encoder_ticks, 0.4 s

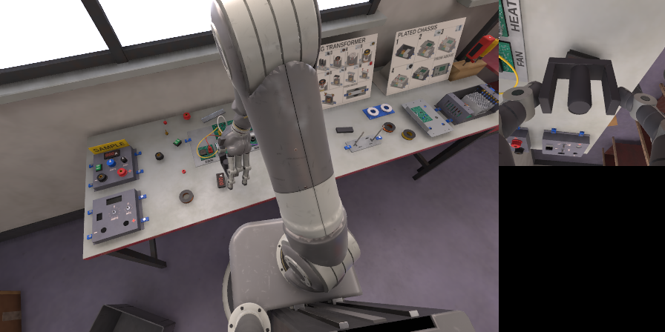R joints -32 27 -23 127 -119 -49 -37, 440 175 128, -11 32 -94, -94 -34 0, 74, tips 0 -52 176, 30 95 176, 0 45 177, -30 95 176. Torso joints 800. Base. Camera 6 148 852, 49 -7 -87, -13 -99 0
1683,2360,1789,3490,698,1493,1631,74,0,-52,176,30,95,176,0,45,177,-30,95,176,800,0,0,2048

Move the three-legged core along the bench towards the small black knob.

1792,2378,1746,3481,681,1439,1531,59,0,-30,173,30,95,176,0,15,170,-30,95,176,800,0,0,2048
